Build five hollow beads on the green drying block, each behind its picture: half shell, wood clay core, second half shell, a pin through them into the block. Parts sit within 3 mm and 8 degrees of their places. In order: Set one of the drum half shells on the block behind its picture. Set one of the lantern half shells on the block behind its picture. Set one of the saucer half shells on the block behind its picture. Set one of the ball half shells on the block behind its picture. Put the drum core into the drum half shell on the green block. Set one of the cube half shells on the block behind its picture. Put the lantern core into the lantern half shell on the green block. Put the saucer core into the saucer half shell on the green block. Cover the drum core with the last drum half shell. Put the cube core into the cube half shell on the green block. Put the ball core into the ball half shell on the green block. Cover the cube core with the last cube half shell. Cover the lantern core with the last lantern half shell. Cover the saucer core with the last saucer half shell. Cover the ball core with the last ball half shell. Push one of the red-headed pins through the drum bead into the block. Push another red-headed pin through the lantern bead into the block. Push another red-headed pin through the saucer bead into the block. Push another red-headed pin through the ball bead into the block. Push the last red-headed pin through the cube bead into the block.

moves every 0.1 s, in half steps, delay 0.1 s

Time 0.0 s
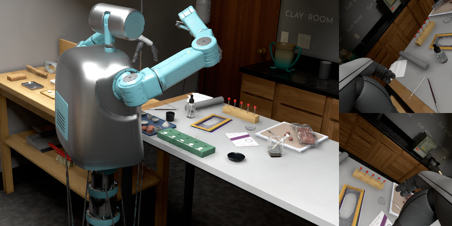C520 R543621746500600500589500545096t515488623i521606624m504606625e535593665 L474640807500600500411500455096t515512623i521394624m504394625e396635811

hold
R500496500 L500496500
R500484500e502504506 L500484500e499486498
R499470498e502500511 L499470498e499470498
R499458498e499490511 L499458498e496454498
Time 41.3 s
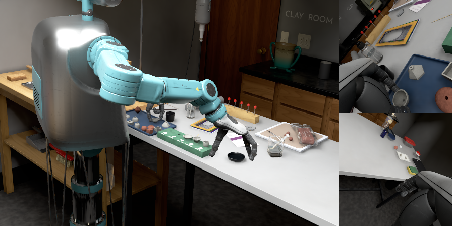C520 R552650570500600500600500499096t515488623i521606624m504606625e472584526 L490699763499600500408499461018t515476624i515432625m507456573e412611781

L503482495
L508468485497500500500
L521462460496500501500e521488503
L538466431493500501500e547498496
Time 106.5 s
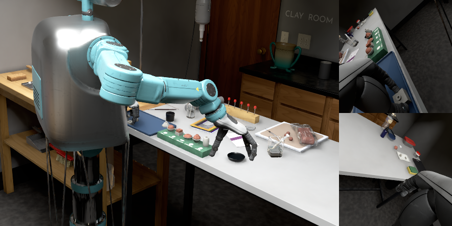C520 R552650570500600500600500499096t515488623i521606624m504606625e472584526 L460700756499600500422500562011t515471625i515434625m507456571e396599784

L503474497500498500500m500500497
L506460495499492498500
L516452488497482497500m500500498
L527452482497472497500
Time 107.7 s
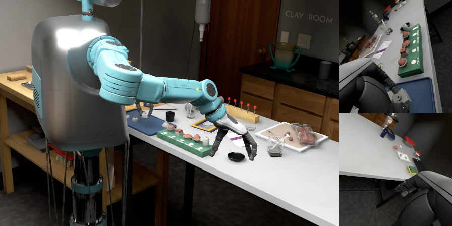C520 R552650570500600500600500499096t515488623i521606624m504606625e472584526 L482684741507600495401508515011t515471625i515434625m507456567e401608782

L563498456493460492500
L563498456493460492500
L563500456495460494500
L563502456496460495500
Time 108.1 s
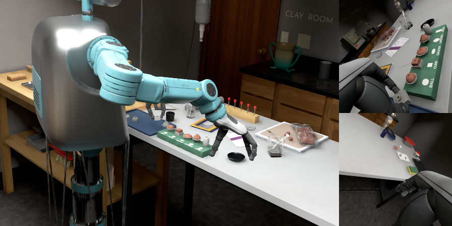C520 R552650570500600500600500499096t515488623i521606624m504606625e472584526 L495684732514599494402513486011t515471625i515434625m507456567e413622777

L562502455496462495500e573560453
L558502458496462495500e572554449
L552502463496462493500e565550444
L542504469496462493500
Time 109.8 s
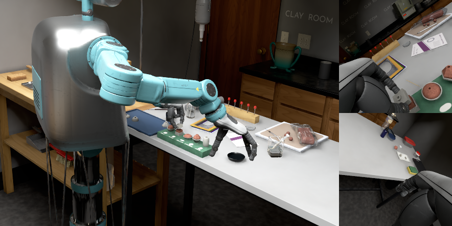C520 R552650570500600500600500499096t515488623i521606624m504606625e472584526 L515687718525597500430518431011t515471625i515434625m507456567e435643754

hold
L503504500
L504504499
L507502499501500507500
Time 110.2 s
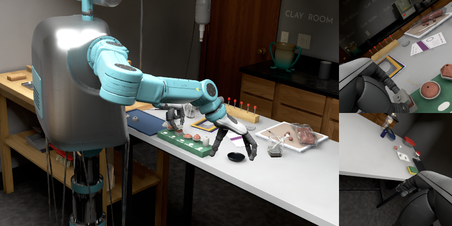C520 R552650570500600500600500499096t515488623i521606624m504606625e472584526 L516688717525597500430518431011t515471625i515434625m507456567e435643753

L510502499500500518500
L511502501499500527500e538486491
L511504501501500528500e541484489
L507506499501500523500
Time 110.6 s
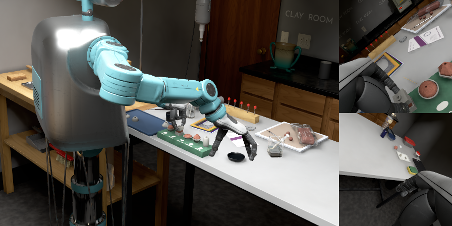C520 R552650570500600500600500499096t515488623i521606624m504606625e472584526 L517689718511599500428508431011t515471625i515434625m507456567e442641751

L502508499500500516500
L499508498499500508500
L498508501
L498506501
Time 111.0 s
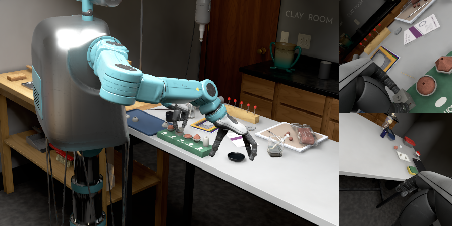C520 R552650570500600500600500499096t515488623i521606624m504606625e472584526 L517690717501600500428501431011t515471625i515434625m507456567e444640750

hold
hold
Lt499495499
Lt500498499i501503499
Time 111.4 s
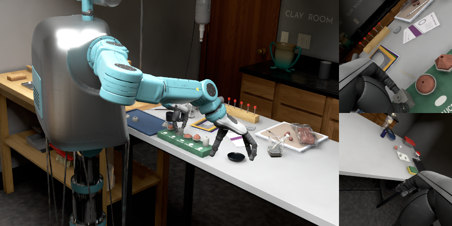C520 R552650570500600500600500499096t515488623i521606624m504606625e472584526 L517691718501600500428501431011t515471625i515434625m507456567e444641750

Lt501500500i500499500
Lt501501500
Lt500501500i499498500
Lt500502500i500498500
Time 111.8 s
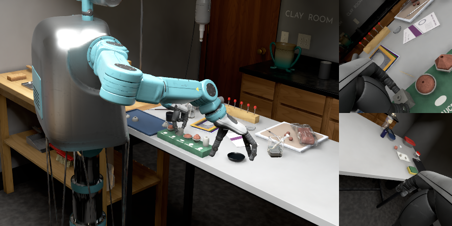C520 R552650570500600500600500499096t515488623i521606624m504606625e472584526 L517691718502600500428501431013t516472625i515433626m507456567e444641750

Lt500504500i500497500
Lt500505500i500496500m500500502
hold
Li500499500m500500506
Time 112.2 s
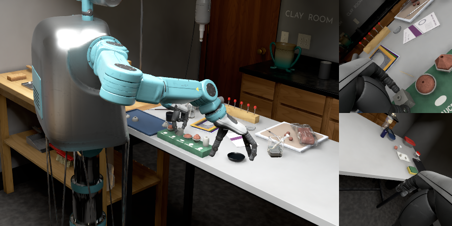C520 R552650570500600500600500499096t515488623i521606624m504606625e472584526 L517691718502600500428501431019t515477625i515429626m507456568e444641750

hold
Lm500500504
hold
Lm499500501
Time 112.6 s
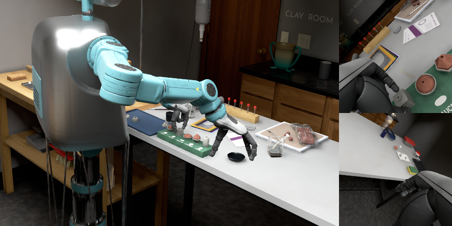C520 R552650570500600500600500499096t515488623i521606624m504606625e472584526 L517691718502600500428501431021t515478625i515429626m506457574e444641750

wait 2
L500490500m500500501
L500480500
L500476500
L500478500
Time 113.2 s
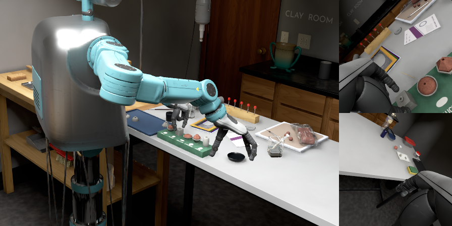C520 R552650570500600500600500499096t515488623i521606624m504606625e472584526 L517688717502600500428501431021t515478625i515429626m506457574e444640750

L501486502
hold
hold
hold
Lt500501500i500498500
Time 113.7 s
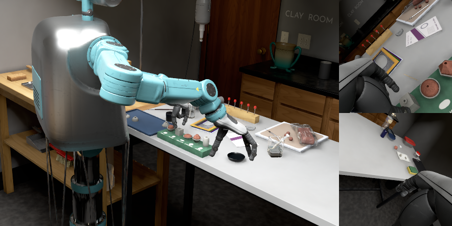C520 R552650570500600500600500499096t515488623i521606624m504606625e472584526 L517686718502600500428501431021t515478625i515428626m506457574e444639751

Lt500508501i500490501
Lt500520501i500478501
Lt500529499i500471498
Lt500527497i500476497
Lt500517497
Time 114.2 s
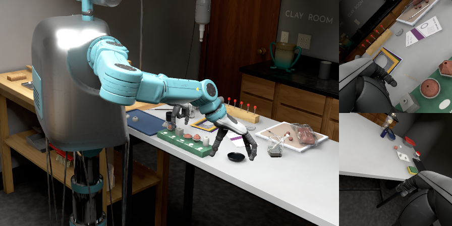C520 R552650570500600500600500499096t515488623i521606624m504606625e472584526 L517686718502600500428501431056t515500625i515403626m506457574e444639751

hold
hold
hold
L495502510500504500500t500489502i500505502
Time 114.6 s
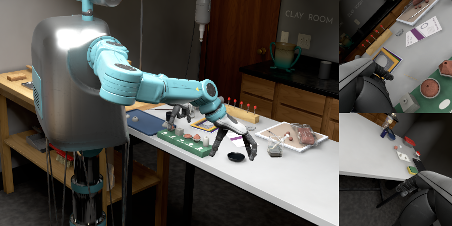C520 R552650570500600500600500499096t515488623i521606624m504606625e472584526 L517686718502600500428501431072t515512623i515394624m506457574e444639751

L491504523500508500500t500484501i500511502
L483510544500510500500t500484498i500511501
L477514562500510500500t500488493i500512498e456482551
L470518579498510501500t500489486i500511491
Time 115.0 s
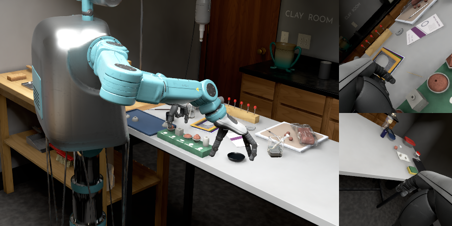C520 R552650570500600501600500499096t515488623i521606624m504606625e472584526 L514688726501600500423501436047t515494622i515407625m506457574e438637758

L467518587498510501500t501490485i501513484
L466518590500510500500t501490489i501511485
L467518587501510502500t501488494i501510490
L469516577501510502500i501510497e449466539
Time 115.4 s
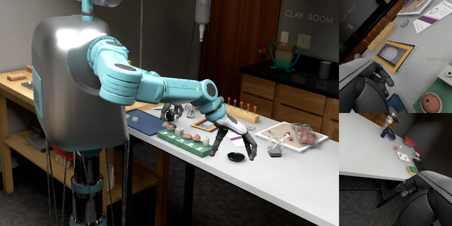C520 R552650570500600501600500499096t515488623i521606624m504606625e472584526 L507692744501600500419501442026t516481607i516423608m506457574e425632769

L475514563500510500500t501489499i501510499
L484510546500510500500t500496500i500503500
L488506529498508501500t500502499i500501499m500500498
L493502514t499507500i500502500m500499500
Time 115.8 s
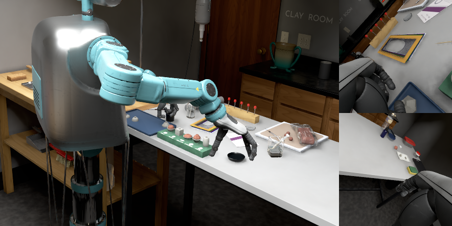C520 R552650570500600501600500499096t515488623i521606624m504606625e472584526 L503694754500600500415500447015t517473606i517431607m506457574e418627774

L498500504500502500500t500501500i500505500m500500501
Lt501498501m500500501
Lt501496500i500504500
Lt501495500i500502500
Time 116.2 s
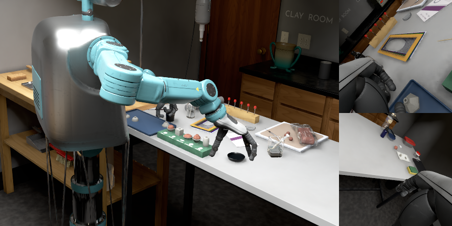C520 R552650570500600500600500499096t515488623i521606624m504606625e472584526 L502694755500600500414500448014t517474607i517435608m506457574e417626774

hold
L500504500t500497500
L500510500t500501499i501502499m500500499
L500518500t500501500i500501500m500499500
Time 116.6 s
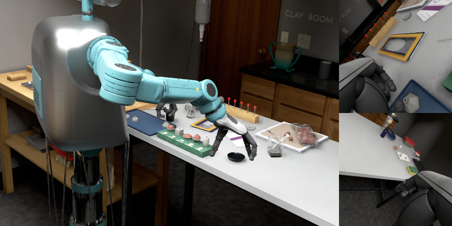C520 R552650570500600500600500499096t515488623i521606624m504606625e472584526 L502695755500600500414500448010t517471606i518436608m506457574e417627774

L502524499t500501500m500499500
L500524500t500498500i500501500m500500498
L499520498t500499500i499500500m500501500
L500514500t500498500i500499500
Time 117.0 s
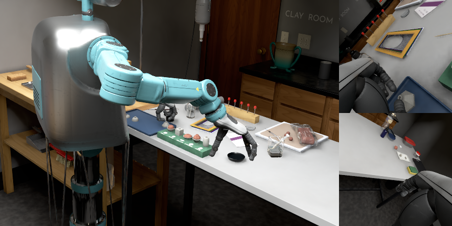C520 R552650570500600500600500499096t515488623i521606624m504606625e472584526 L502699755500600500414500448009t517471606i518437608m506456573e418629772

L500506500t500499500i500499500
hold
Lt500499500i500502500m500499501
Lt500495500i500505500
hold
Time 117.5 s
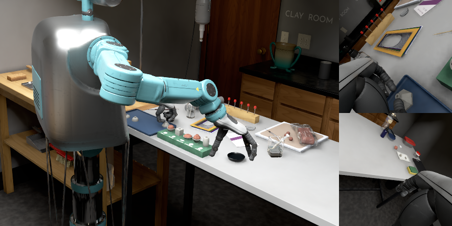C520 R552650570500600500600500499096t515488623i521606624m504606625e472584526 L502700755500600500414500448008t517469606i518437608m506457574e418629772

Li500505500
Li500505500
Lt500499500i501505500
Lt500499500i501505500
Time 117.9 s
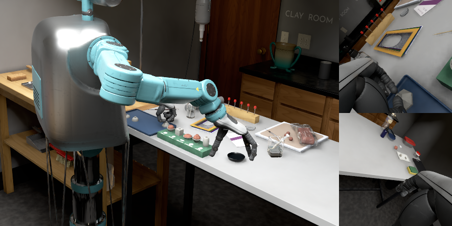C520 R552650570500600500600500499096t515488623i521606624m504606625e472584526 L502700755500600500414500448000t517464606i518443608m506456575e418629772

Li500501500
Lt500500499i500501499m500500499
Lm500500497
Lt500499499i500503499
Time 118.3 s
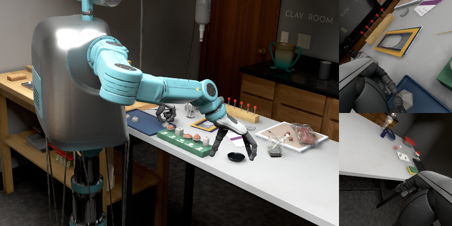C520 R552650570500600500600500499096t515488623i521606624m504606625e472584526 L502700755500600500414500448000t517465606i519445608m506456574e418629772

L500498500m500500497
L500492500m500500497
L502478499t501498499
L503462495
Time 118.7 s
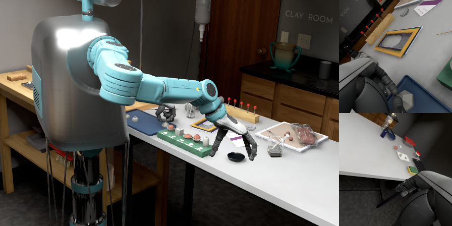C520 R552650570500600500600500499096t515488623i521606624m504606625e472584526 L502699755500600500414500448000t517465606i519446608m506456570e418629772

L513444478500498500500
L526432459500494500500e536492498
L539440435500492500500e559506483
L549458419500490500500e575520465
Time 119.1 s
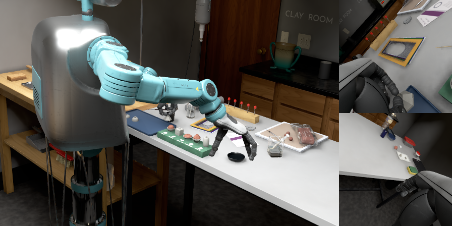C520 R552650570500600500600500499096t515488623i521606624m504606625e472584526 L506687749500600500416500446000t518465606i519446608m506456569e424627772

L554476409498490501500e585530448
L555490405500490500500e586530437
L554498403501492502500e585528427
L557498404500492500500e581522422
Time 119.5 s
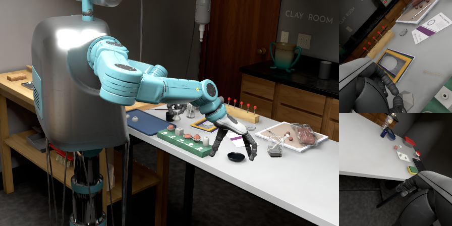C520 R552650570500600500600500499096t515488623i521606624m504606625e472584526 L517683730500600500420500440000t518465606i519446608m506456569e442634759

L555500405500490500500e576516416
L554502406500490500500e572510412
L549502413500490500500e562504415
L544504425502492499500e551500422
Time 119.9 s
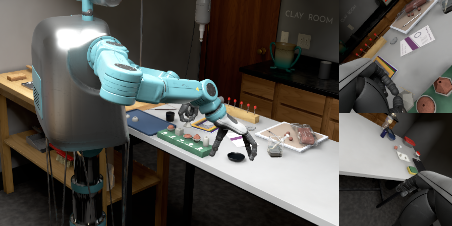C520 R552650570500600500600500499096t515488623i521606624m504606625e472584526 L529683710499600500424499435000t518465606i519446608m506456569e457636741

L532506446502492499500e534498439
L520508465499492498500
L510504484499494498500
L503502495
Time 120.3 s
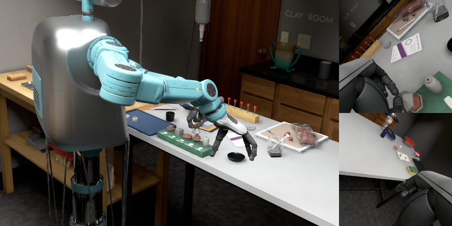C520 R552650570500600500600500499096t515488623i521606624m504606625e472584526 L535684700500600500428500430000t518465606i519446608m506456569e462636732

hold
hold
L500502500505506496500
L501504502506510492500
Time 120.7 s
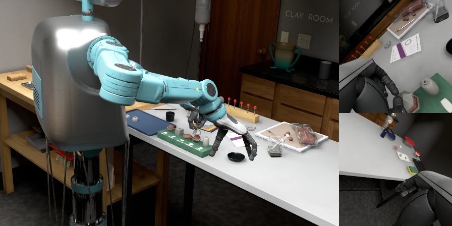C520 R552650570500600500600500499096t515488623i521606624m504606625e472584526 L535684700500600500429501430000t518465606i519446608m506456569e462636732

L501510502505508493500
L498518501
L500520500
L500518500
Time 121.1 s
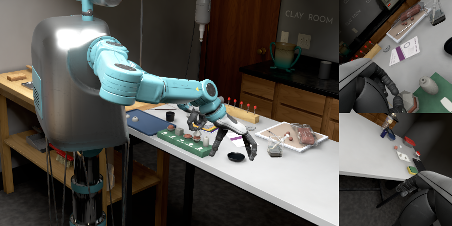C520 R552650570500600500600500499096t515488623i521606624m504606625e472584526 L535687700504600503425505434000t518465606i519446608m506456569e461637732

L500514500
L500510500i500501499
Lt500499500
Lt500501500i500499500
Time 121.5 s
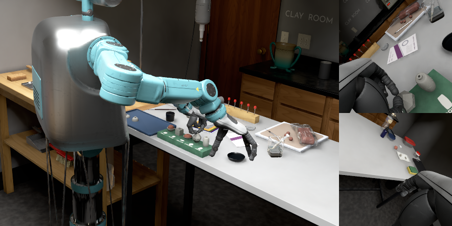C520 R552650570500600500600500499096t515488623i521606624m504606625e472584526 L535690700504600503425505434000t518465606i519446608m506456569e460638731

Lt500502500i500498500
Lt500503500i500497500
Lt500506500i499491500m500500502
Lt500504500
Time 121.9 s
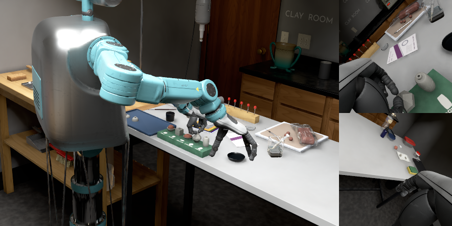C520 R552650570500600500600500499096t515488623i521606624m504606625e472584526 L535690700504600503425505434003t518467606i519443608m506456569e460638731

Lt500501500m500501503
Lm500500502
Lm500500503
hold
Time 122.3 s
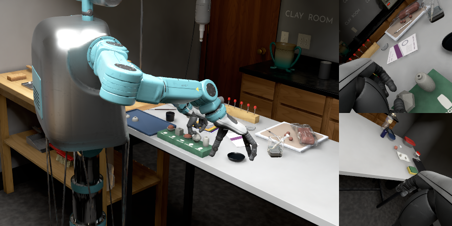C520 R552650570500600500600500499096t515488623i521606624m504606625e472584526 L535690700504600503425505433008t518469606i518436608m506456573e460638731

hold
L489500512
L476502524
L454504545498498501500
L436504563e448506571
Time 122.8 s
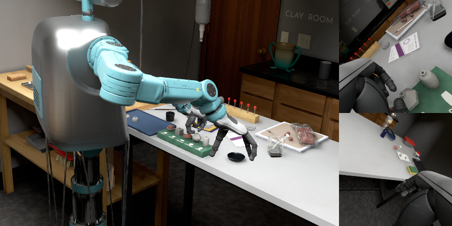C520 R552650570500600501600500499096t515488623i521606624m504606625e472584526 L532690703504600503426505433008t518469606i518436608m506456574e456639737

L423504577e436502585
L417506579e426498585
L414506582500500503500e419494580
L416504583500498503500e415486576
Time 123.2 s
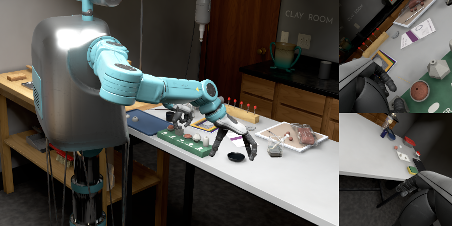C520 R552650570500600501600500499096t515488623i521606624m504606625e472584526 L516691719504600503426504433008t518469606i518436608m506456574e441639755

L416504583e412478570
L417506582498498501500e409470565
L417506582e407462561
L416506583e408454555
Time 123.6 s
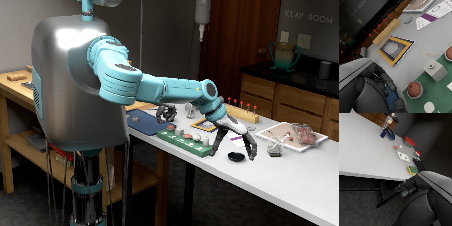C520 R552650570500600501600500499096t515488623i521606624m504606625e472584526 L498692736503600502427503432008t518469606i518436608m506456574e422633769

L414504582500498503500e407446548
L417504582e409438541
L417504582
L414506582498500501500
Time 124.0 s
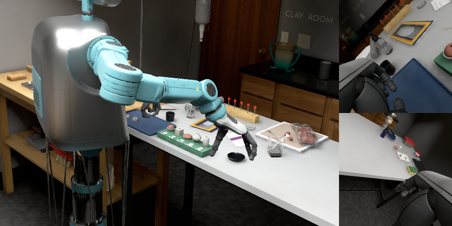C520 R552650570500600501600500499096t515488623i521606624m504606625e472584526 L480693753502600501427502431008t518469606i518436608m506456574e402620778

L416504583
L417504582498498501500
L425504575
L434504565
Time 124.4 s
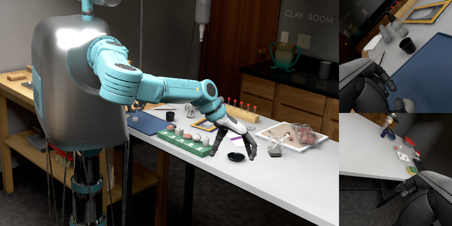C520 R552650570500600501600500499096t515488623i521606624m504606625e472584526 L463694770501600500428501431008t518469606i518436608m506456574e387604781

L451502547
L468502530500498503500
L486502515
hold
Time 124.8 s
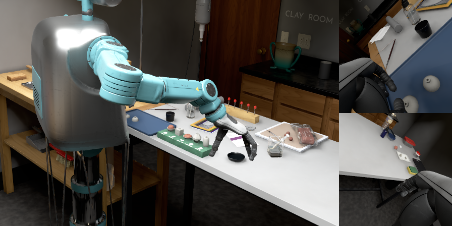C520 R552650570500600501600500499096t515488623i521606624m504606625e472584526 L453694779500600500428500430008t518469606i518436608m506456574e383598781

hold
hold
L500508500
L500520500
L500532500
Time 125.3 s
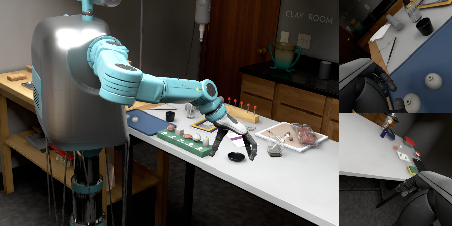C520 R552650570500600500600500499096t515488623i521606624m504606625e472584526 L453695779500600500428500430008t518469606i518436608m506456574e384599780

L499538498
L500530500
L500520500
L500510500
